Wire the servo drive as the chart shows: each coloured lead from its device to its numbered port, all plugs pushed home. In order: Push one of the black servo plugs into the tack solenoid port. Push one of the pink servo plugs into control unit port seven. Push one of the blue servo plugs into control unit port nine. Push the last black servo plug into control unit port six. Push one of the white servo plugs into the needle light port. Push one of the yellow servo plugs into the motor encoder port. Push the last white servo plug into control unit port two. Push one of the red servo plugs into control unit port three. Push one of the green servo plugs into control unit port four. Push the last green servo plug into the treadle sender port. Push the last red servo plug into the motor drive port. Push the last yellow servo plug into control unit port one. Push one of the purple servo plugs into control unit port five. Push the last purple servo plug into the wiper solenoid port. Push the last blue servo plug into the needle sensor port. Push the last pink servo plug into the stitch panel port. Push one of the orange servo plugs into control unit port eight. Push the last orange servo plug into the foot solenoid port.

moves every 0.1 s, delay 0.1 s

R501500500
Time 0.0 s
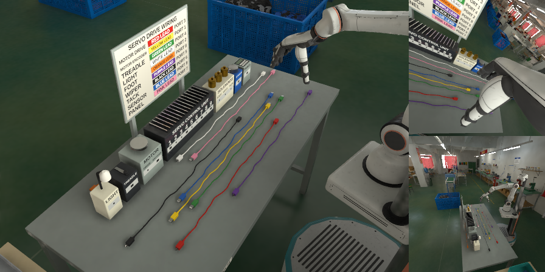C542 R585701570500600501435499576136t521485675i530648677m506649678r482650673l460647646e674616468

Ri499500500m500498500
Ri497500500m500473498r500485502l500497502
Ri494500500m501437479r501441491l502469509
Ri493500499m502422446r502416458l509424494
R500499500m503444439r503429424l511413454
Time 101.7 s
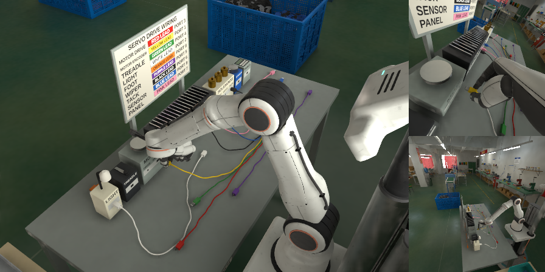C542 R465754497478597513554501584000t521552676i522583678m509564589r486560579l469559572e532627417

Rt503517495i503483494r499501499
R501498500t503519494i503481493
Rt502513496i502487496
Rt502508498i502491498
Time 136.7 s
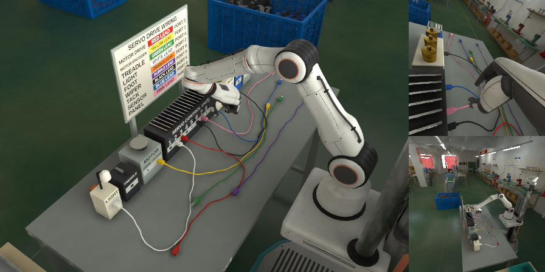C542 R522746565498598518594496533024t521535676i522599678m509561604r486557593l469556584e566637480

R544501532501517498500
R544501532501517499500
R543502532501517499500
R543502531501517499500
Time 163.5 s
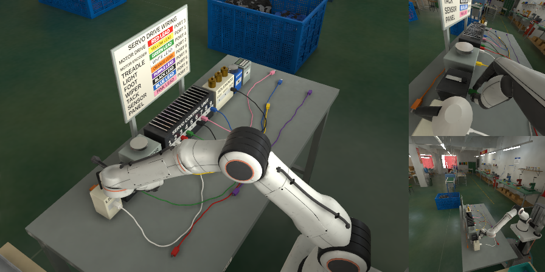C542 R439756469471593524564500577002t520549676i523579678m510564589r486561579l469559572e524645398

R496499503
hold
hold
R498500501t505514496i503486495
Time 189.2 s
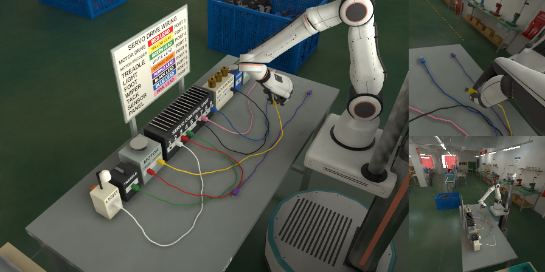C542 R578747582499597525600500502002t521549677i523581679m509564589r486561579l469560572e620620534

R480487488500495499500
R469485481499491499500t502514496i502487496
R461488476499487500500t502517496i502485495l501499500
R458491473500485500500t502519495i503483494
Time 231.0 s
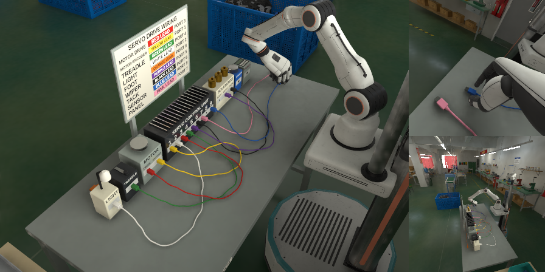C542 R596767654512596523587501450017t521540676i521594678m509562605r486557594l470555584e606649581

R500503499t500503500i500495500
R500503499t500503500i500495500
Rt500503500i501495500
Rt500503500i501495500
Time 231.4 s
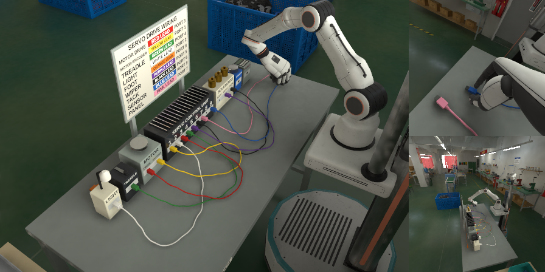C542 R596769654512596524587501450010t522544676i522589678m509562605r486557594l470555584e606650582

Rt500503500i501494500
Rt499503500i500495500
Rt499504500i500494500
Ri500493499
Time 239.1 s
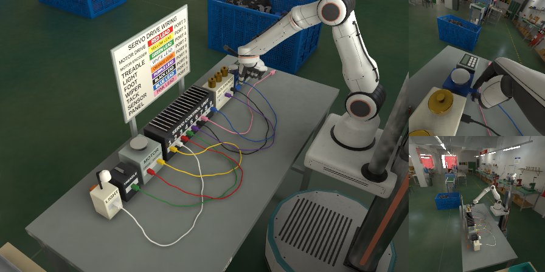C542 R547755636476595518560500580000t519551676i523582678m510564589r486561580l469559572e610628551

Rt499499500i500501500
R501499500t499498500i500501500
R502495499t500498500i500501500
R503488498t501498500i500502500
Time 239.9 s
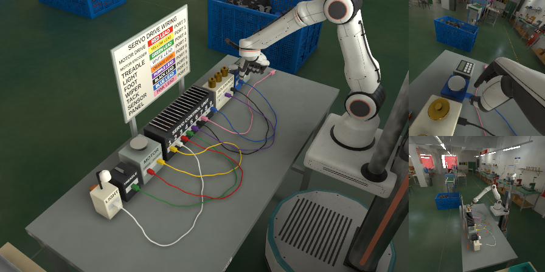C542 R551745637479595521566498575022t521536676i522597678m509562596r486557585l469557577e614625548

R516497516501517495500m500500503
R515500516501517495500m500500503r500500503l501500502
R515502516501518495500r500500503l501500502
R515502516501518496500m500500503r500500503l501500502
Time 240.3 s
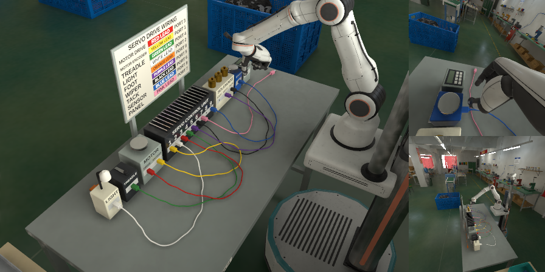C542 R557745644490596525581493558025t521534677i522599678m509562600r486557589l469556581e609628552

R515502516501518496500m500500503r500500503l500500503
R515502515501518497500m500500503r500500503
R514502515501518498500m500500503
R514501515501518498500l501499501
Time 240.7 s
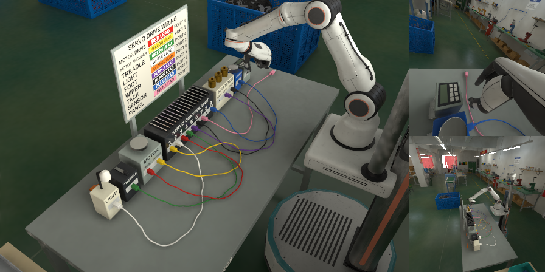C542 R564746652502596528594489531025t521534677i522599678m509561604r486557593l469556584e602637562

R514502514501518499500
R514502514501518499500
R514501514501518500500
R513501513501517501500
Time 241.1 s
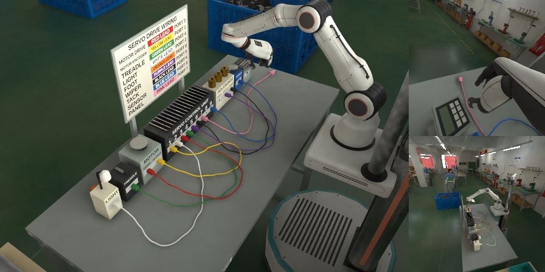C542 R570746658511596527599488503025t521534677i521599678m509561605r486557593l470555585e598646570

R513502513502517501500
R513502513502518501500
R513501513501517502500
R513500514501517503500
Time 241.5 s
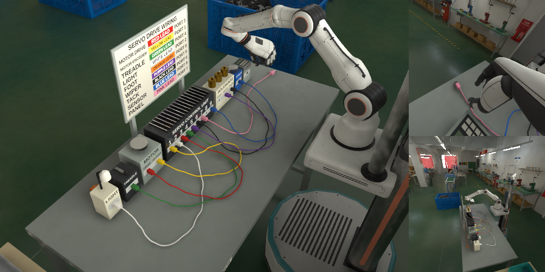C542 R575747663516595525597489480025t521534677i522599678m509561605r486557593l470555585e597652577

R513501513502517503500
R513501512502517503500
R513501512502517504500
R513502513501518504500
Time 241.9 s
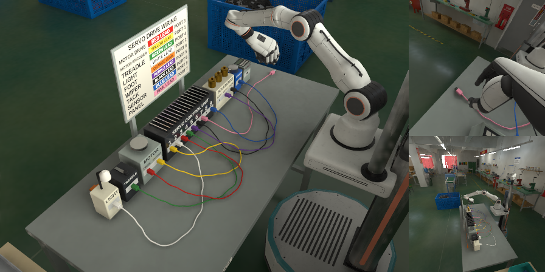C542 R581748669518596523588495452025t521534677i522599678m509561605r486557593l470555585e599662587

R513508513501517504500
R512516511502515505500
R508522507502511504500
R504523504501506502500
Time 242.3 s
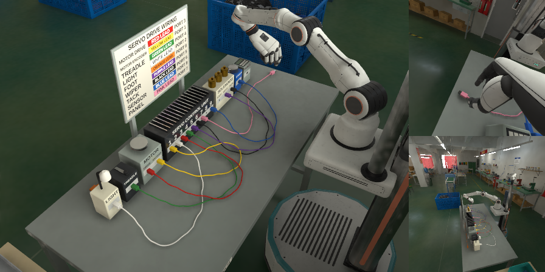C542 R586753674517596520575501434025t521534677i522599678m509561605r486557593l470555585e601670593

R502515501
hold
hold
hold
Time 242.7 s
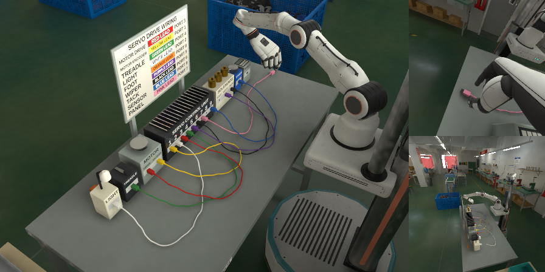C542 R587758675517597520573502432025t521534677i522599678m509561605r486557593l470555585e602675596

hold
R500499499
R500499498
R499499498
hold
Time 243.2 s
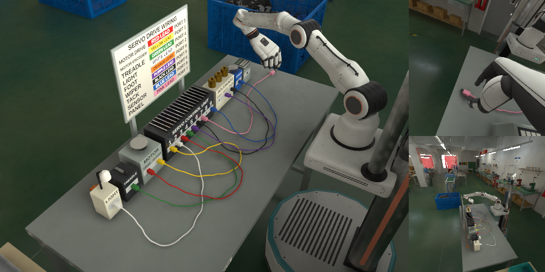C542 R586758674517597520573502432025t521534677i522599678m509561605r486557593l470555585e602675595

hold
R501499499
hold
R503503501t500506500i500495500
R506510503500501500500
R508515505500502500500t500506500i500495500
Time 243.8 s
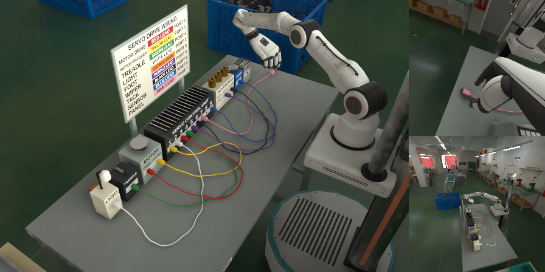C542 R587759675517597520573502432021t521537677i522597678m509561605r486557593l470555585e602676596

R507514505501502500500t500505500i500495500
R505512503t500505500i500495500
R503511500t500505500i500495500
R501509499t500505500i500495500
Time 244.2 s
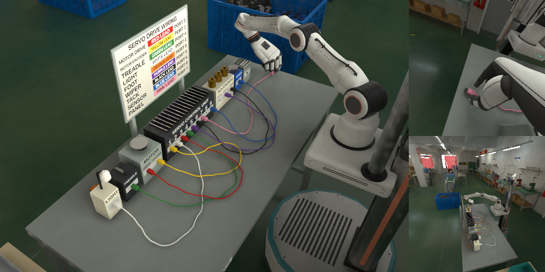C542 R589766677517596520572502430011t521544677i522591678m509561605r486557593l470555585e603680598

R500505499t500505500i500494500
R500502499t500505500i500494500
R501502499t500505500i501494500
R501502499t500505500i501494500
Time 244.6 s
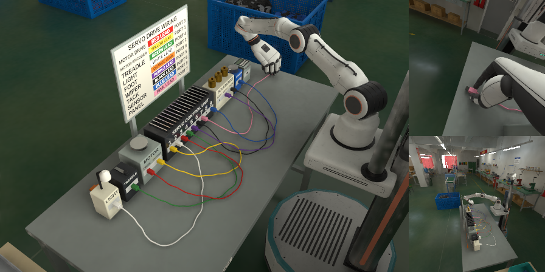C542 R589769677517596520572502430003t522549677i522585678m509561605r486557593l470555585e602681598

Rt500505498i501495498
Rt501512495i502488495m500500497r500500497l500501497
Rt502520492i503481492m500499495r500500496l501500496
Rt502522493i503480493r500500496l501501496
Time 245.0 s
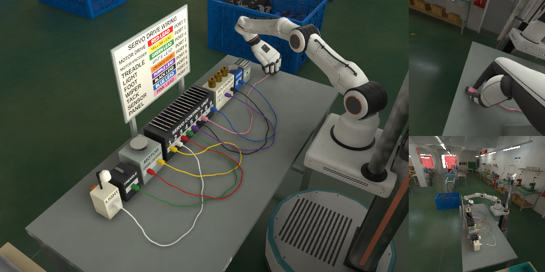C542 R589769677517596521572502430000t522550676i523583678m509562604r486557592l470556583e602681598

Rt502521493m500500495r500500496l501501496
R501499498m500500495r500500496l501501496
R502492498r500501496
R503479497t502518494i503483494m500500496r500501496l500501497
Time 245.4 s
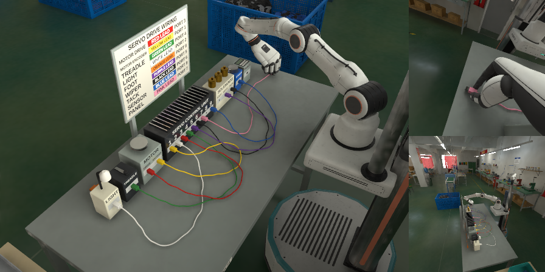C542 R589769677517596520572502430000t522551676i522582678m509561597r486557587l470557578e603680598

R504465495499498500500t502515495i503486495m500500496r499501496l500501497
R504458492499494498500t502513496i502488496m500500496r499501496l500501497
R501463490499489497500t502515495i502485495m500500496r499501497l500501497
R497478489498485496500t502517494i502483494m500501497r500502497
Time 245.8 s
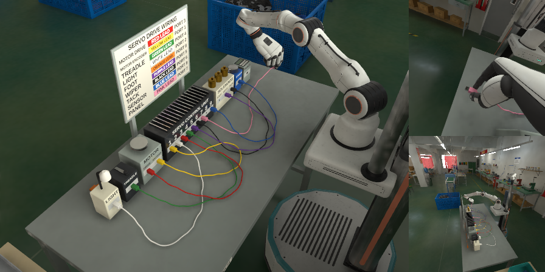C542 R591754675517596521576501435000t522551676i523583678m510561593r486558582l470558574e604667593

R495492490498483495500t502519493i503481493l500501498
R493497491498482495500t502520493i503480493m500502498r500502499
R493498490498482496500r499502499
R493498490498482497500
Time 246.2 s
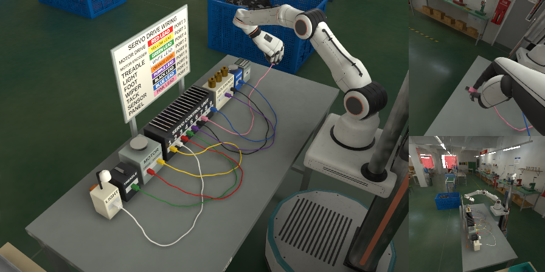C542 R588750671517596523590494458000t521551676i522583678m510563590r486560580l469559572e602658586

R494498490498483497500
R494497491498483497500
R493497491499482498500
R493497490499482499500
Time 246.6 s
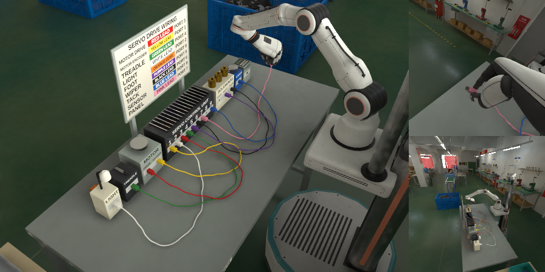C542 R585750668514596524598490484000t521552676i522583678m510564589r485561579l469559572e602650579

R493498489498482499500
R494498490498482499500
R494497491498482500500
R494497490499482500500
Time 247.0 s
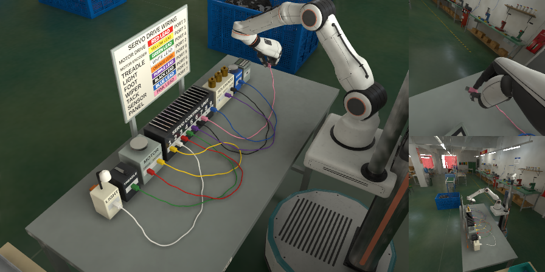C542 R581750664509596525599488512000t521552676i522583678m510564589r485561579l469559572e605641571

R493497490499482501500
R493498489498482501500
R493497489498482501500
R493497490499482502500
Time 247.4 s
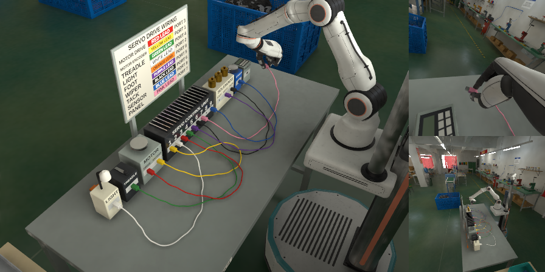C542 R578749660501597524591489539000t521552676i522583678m510564589r485561579l469559572e609634564

R493497490499483503500
R494498489499483504500
R493498489499482504500
R493497489499482504500
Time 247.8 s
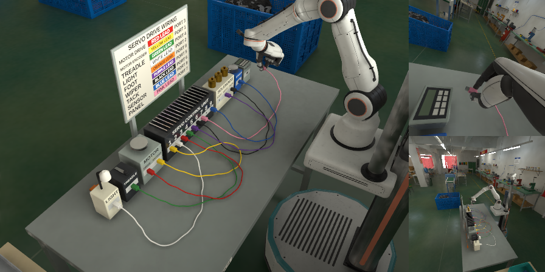C542 R574749655491597521578493562000t521552676i522583678m510564589r485561579l469559572e616627557

R491499490499482505500t504520494
R489503491499483505500
R487510495499486504500
R486518501499492503500
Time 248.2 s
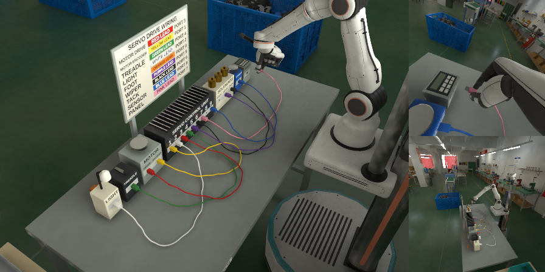C542 R568750651480597516559498581000t522552676i522583678m510564589r485561579l469559572e620624553

R490517504500496502500
R496508503
R500500500
Rt502517495i503482494
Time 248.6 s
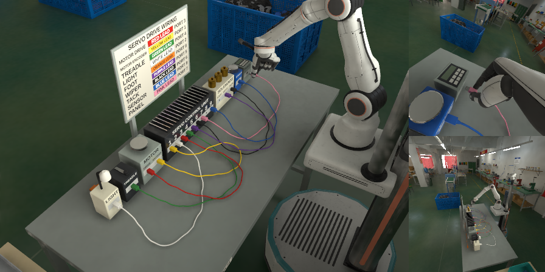C542 R564755652478596514554500584000t522552676i522583678m510564589r485561579l469559572e618626556

Rt502510497i502489496
Rt502508498i502491497
hold
R502499500i501491497
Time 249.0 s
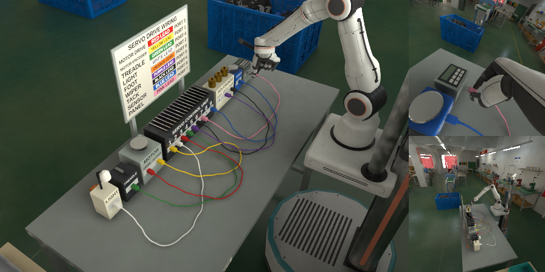C542 R564755652477596515554500584001t522551677i523583678m510564589r485561579l469559572e618626555

Rt501509497
R501499500
hold
hold
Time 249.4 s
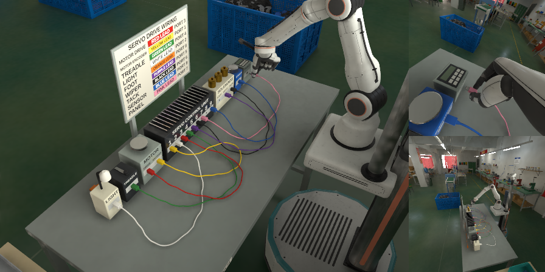C542 R565755652477596515554500584002t522551676i522583678m510564589r485561579l469559572e618626556

R497500500
R494501500
R493500501
R494499503
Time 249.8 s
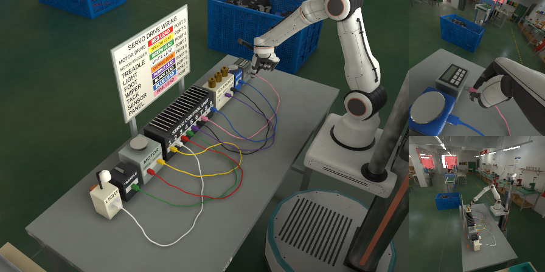C542 R563756652477596515554500584002t522551676i522583678m510564589r485561579l469559572e617627556

R496499503
R497499502
R498499501
hold
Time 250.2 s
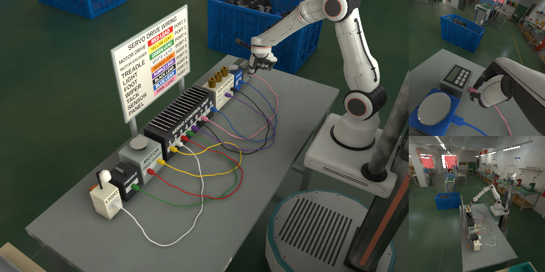C542 R561756653478596515554500584002t522551676i522583678m510564589r485561579l469559572e615628557

R500499500t502511497i502489497
Rt502513496i502487496
Rt503518494i503482494
R499499500500501500500t503524492i504476491
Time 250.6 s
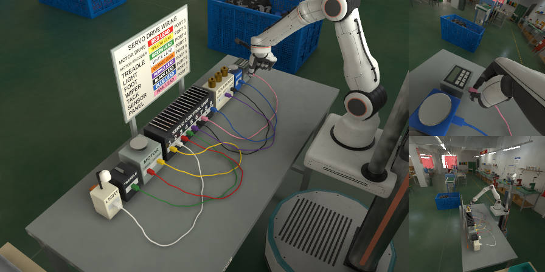C542 R561756653478596515554500584001t522551676i523583678m510564589r485561579l469559572e615628557

R498499501500503500500t504527490i505473489
R497499501500503500500
R497499501500503501500i505473489
hold
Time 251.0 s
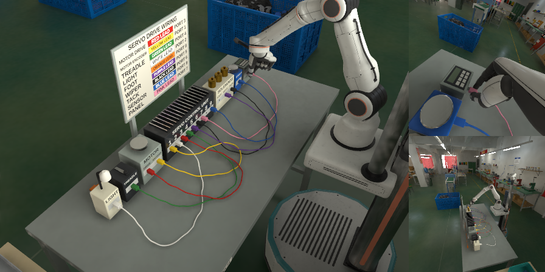C542 R560756654478596515557500582000t522552676i523583678m510564589r485561579l469559572e614629558

R498499501
R497499502501501500500
R496499502
R496499501
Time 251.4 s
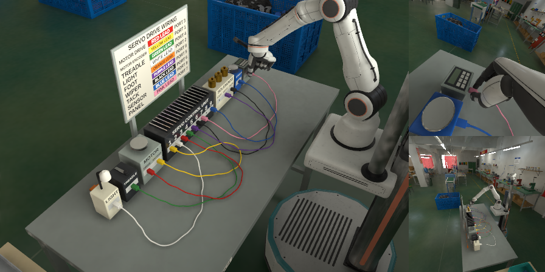C542 R560755654478596516559500581000t521552676i524583678m510564589r485561579l469559572e614629558

R496499501500499501500
R495499502
R495499502t507525490i504472488
R494499502
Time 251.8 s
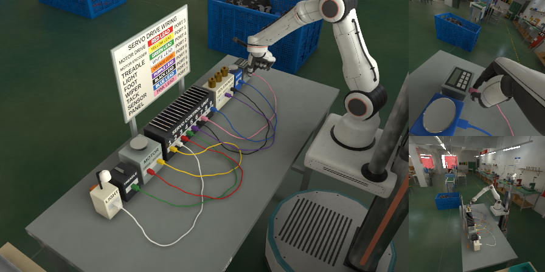C542 R560755655478596516560500580000t520553676i524583678m510564589r485561579l469559572e613629558

R493499502
R493499503
R493499503
Rt508525491
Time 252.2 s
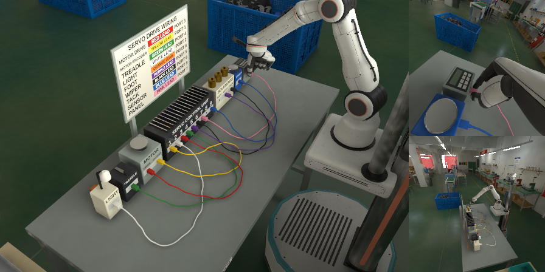C542 R559756655478596516560500580000t520553675i524583678m510564589r485561579l469559572e613630559

hold
hold
R497499500t504513496i501486495
R500499498t499500500i500499500
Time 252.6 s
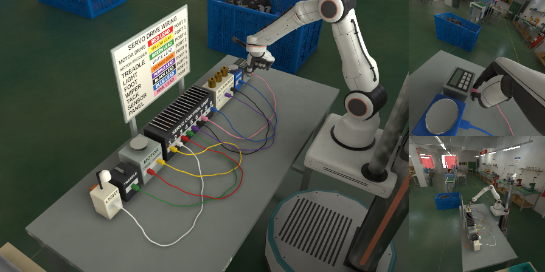C542 R559756655478596516560500580000t520552676i524583678m510564589r485561579l469559572e613629559

Rt499499500i500501500
R500498499t500499500i501501500
R501494499t500498500i500501500
R504488497t500497500i500502500
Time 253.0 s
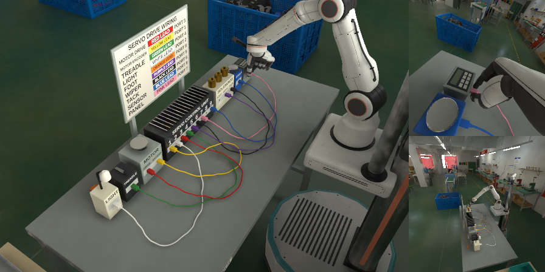C542 R558755655478596516559500581003t520551676i524586679m510564589r485561579l469559572e613629558

R515480490t501490500i499508499m500499506r500498505l501498504
R526475482t501485500i498513499l500498504
R529479481m499498511r500498510l501497508
R526486483m499499510r500498507l500499505
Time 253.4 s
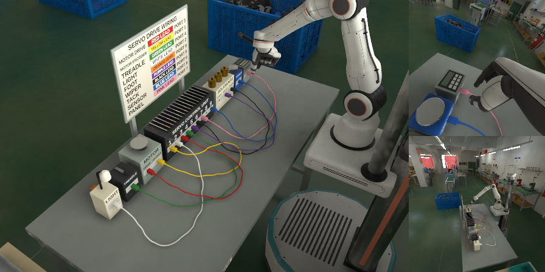C542 R566746650477596517559500581019t521539676i522596678m510563594r486559584l469557576e620624552

R524490484m499500508r500500505l501500505
R525490484t501499501m500500503r500500503l501500502
R526494483m500500503r500500503l501500502
R525499484m500500502l500500502
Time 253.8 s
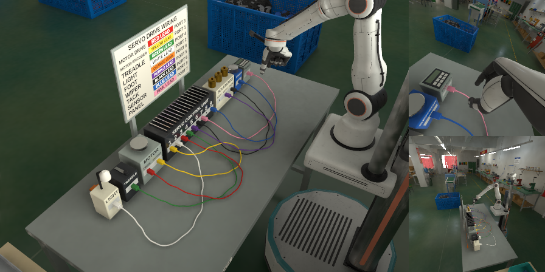C542 R577742643477596517559500581025t521534676i522600678m509562603r486558591l470556582e629619543

R516501489r500499502l500500502
hold
R501501500l501499501
Rl501499501
